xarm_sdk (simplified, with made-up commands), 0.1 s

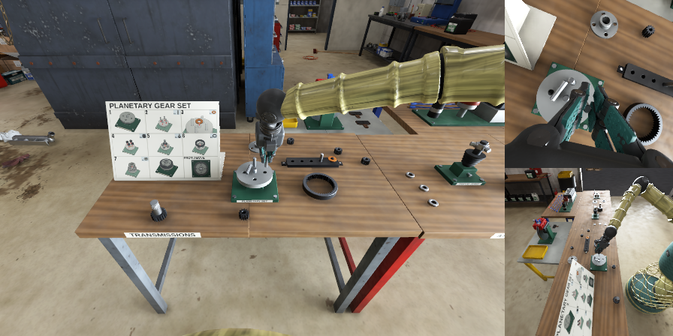R 749 96 995, 36 9 -93, 27 -96 1, 11. Base. Camera 133 17 1449, 75 16 -64, 20 -98 0
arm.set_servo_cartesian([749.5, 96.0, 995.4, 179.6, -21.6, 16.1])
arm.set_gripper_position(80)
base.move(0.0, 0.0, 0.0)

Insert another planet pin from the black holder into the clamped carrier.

arm.set_servo_cartesian([745.9, 99.1, 985.1, 179.8, -21.5, 16.1])
arm.set_gripper_position(0)
base.move(-0.1, 0.0, 0.0)
